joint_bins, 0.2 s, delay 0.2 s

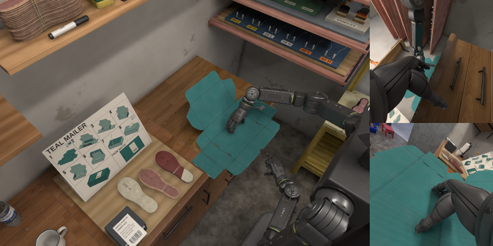R joints 58 34 -64 65 102 -69 -66, 560 -153 922, -7 5 -100, 11 99 5, 81, tips 13 -13 103, 18 89 104, 4 89 105, -11 90 102, -24 88 86. L joints 10 26 -82 117 -63 -53 54, 330 -71 902, 74 -15 -66, -43 66 -62, 61, tips 13 11 103, 13 -89 104, 5 -37 62, -8 -34 55, -18 -33 50. Torso joints 803. Base. Camera 222 696 2082, 39 -47 -79, -76 -65 1

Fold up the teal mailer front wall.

128 128 128 127 128 128 127 235 128 129 129 128 128 128 128 128 128 128 128 128 128 128 128 134 125 132 117 129 135 135 191 128 128 128 128 128 128 128 128 128 128 128 128 128 128 128 128 128 128 128
